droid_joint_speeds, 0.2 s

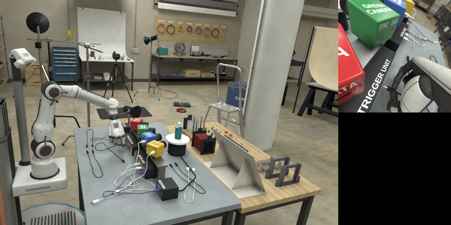R joints -17 5 110 -52 82 101, 555 47 29, 15 18 -97, -5 -98 -19, 0, tips 25 52 155, 29 76 157, 9 64 88, -15 61 78, -32 60 71. Torso joints 309. Base. Camera 190 -1573 836, 38 87 -31, 92 -38 8

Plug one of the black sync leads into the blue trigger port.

[0.02, 0.11, -0.14, -0.01, 0.12, -0.11, 1.00, 0.000, 0.000, 0.000, 0.000, 0.000, 0.000, 0.000, 0.000, 0.000, 0.000, 0.000, 0.000, 0.000, 0.000, 0.000, 0.000, 0.000, 0.000, 0.00]
